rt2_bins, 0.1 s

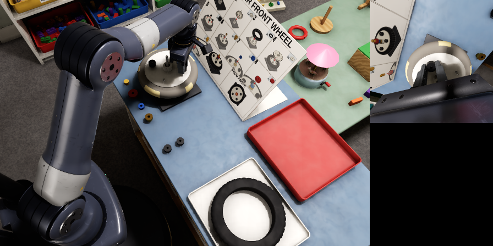R 557 260 107, -1 0 -100, -77 -64 0, 23. Base. Camera 249 -266 843, 24 41 -88, 86 -51 0

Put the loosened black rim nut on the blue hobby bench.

0 128 128 128 128 128 173 255 128 128 128
